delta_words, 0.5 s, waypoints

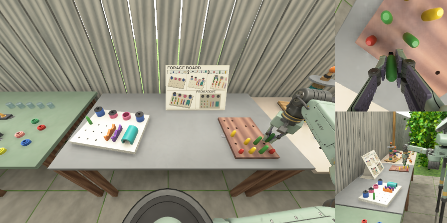R 509 491 336, 0 100 0, -65 0 76, 15. Base. Head 0 42. Camera 553, 0 67 74, 100 0 0

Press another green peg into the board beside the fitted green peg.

R left 50 up 90 away 7 tipaway 0 close 15 B500499500 E501500
